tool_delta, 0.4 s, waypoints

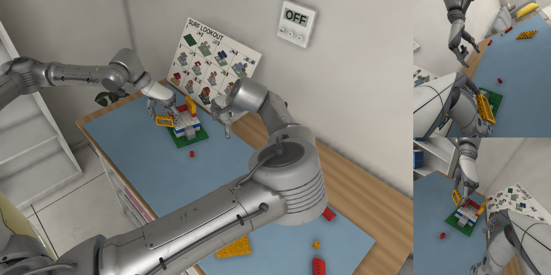R 46 639 657, 0 100 0, -38 0 92, 51, tips 11 5 134, 16 97 135, 7 47 80, -11 44 71. L -147 675 728, 0 100 1, -99 0 16, 38, tips 12 -13 134, 16 -86 135, 7 -49 68, -11 -47 60. Base. Camera 1585, 0 73 69, 100 0 0

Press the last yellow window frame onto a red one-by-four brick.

R500500500500500499501t500499500i500500500m500500500r500500500 L480499489500501537484t503468494i504531492m500500500r500501500 B500500500
